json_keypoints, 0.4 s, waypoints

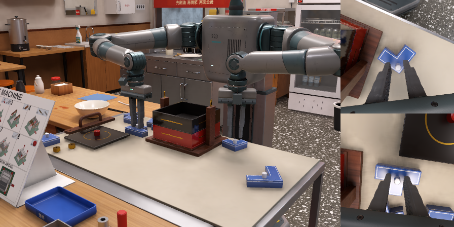R 527 -168 49, 0 0 -100, 0 -100 0, 27. L 427 226 67, 0 0 -100, -51 86 0, 27. Base. Camera 1533 827 517, -74 -61 -29, -63 78 -1
{"right": {"points": [527.0, -168.2, 169.4, 526.7, -144.4, 49.5, 526.8, -191.5, 49.3]}, "left": {"points": [427.5, 226.6, 187.0, 415.5, 246.2, 66.9, 439.5, 206.0, 67.0]}, "base": [0.0, 0.0, 0.000]}

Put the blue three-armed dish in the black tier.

{"right": {"points": [527.4, -167.0, 176.3, 526.8, -157.0, 56.3, 526.8, -177.1, 56.3]}, "left": {"points": [427.1, 227.5, 187.0, 415.0, 247.1, 67.0, 439.0, 207.0, 67.1]}, "base": [-0.1, 0.0, 0.000]}
